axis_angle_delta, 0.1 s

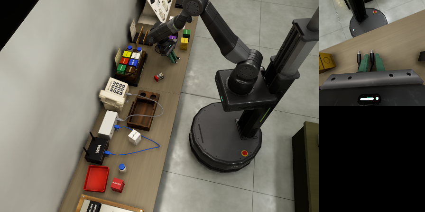R 410 -254 20, -40 30 -86, 60 80 0, 18. Base. Camera 627 832 1253, -6 -52 -85, -99 11 0

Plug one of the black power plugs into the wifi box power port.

position: 0.0 0.0 0.0; rotation: -0.75 -0.67 0.02 0.4
base: 0.0 0.0 0.0
